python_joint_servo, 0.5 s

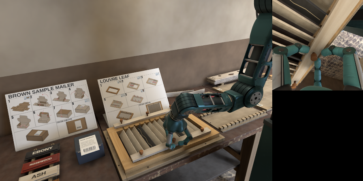R joints -94 4 96 -37 -93 -102, 113 333 848, -5 -1 -100, -98 -20 5, 31, tips 0 -32 137, 17 10 133, -17 10 134. Torso joints 776. Base. Camera -435 578 1369, 91 -15 -38, -19 -98 -8
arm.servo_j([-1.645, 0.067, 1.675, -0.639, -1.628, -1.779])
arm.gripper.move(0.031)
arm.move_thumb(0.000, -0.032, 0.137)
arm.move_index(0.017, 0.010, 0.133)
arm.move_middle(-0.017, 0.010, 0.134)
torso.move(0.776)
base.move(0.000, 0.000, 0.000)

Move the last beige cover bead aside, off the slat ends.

arm.servo_j([-1.646, 0.072, 1.750, -0.645, -1.693, -1.827])
arm.gripper.move(0.016)
arm.move_thumb(0.000, -0.020, 0.131)
arm.move_index(0.011, 0.006, 0.129)
arm.move_middle(-0.010, 0.006, 0.129)
